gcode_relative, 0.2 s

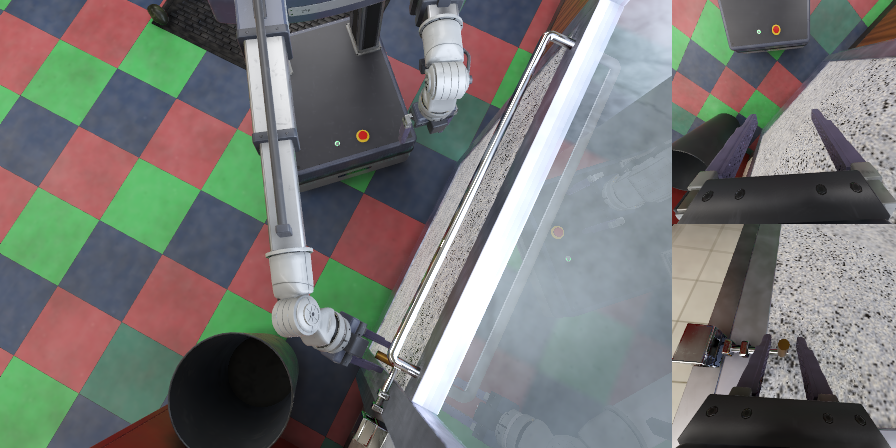R 885 -173 946, 50 51 -71, -72 70 0, 37. L 458 70 876, 0 0 -100, 0 100 0, 80. Camera 777 -231 1851, -18 5 -98, 30 95 0

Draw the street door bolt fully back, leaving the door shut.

T1 G91 G1 X-12.5 Y-12.2 Z0.2 A0.0 B0.0 C0.0 S48.3
